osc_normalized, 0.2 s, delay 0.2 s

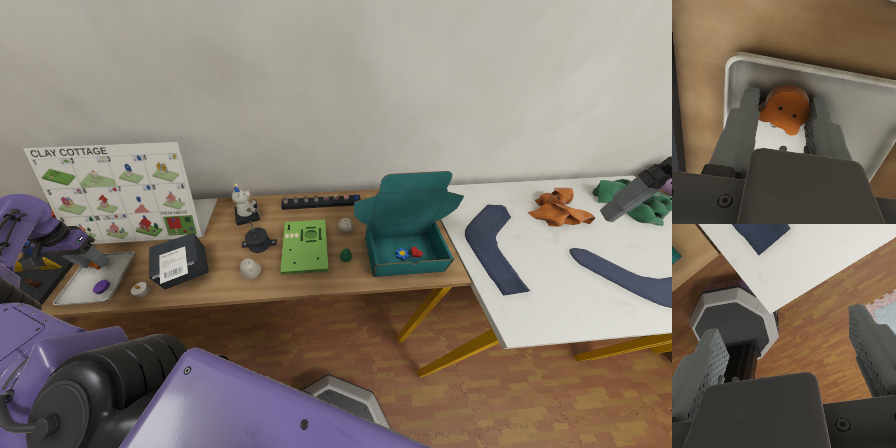R 521 -388 1131, 0 0 -100, 0 -100 0, 94. L 228 825 821, 0 0 -100, 40 -92 0, 37. Base. Head 18 49. Camera 124 25 1405, 62 21 -76, 32 -95 0

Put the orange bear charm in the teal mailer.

[0.000, 0.000, 0.000, 0.000, 0.000, 0.000, -1.00, 0.008, -0.022, 0.210, 0.000, 0.000, 0.000, 0.45, 0.000, 0.000, 0.000, 0.000, 0.000]
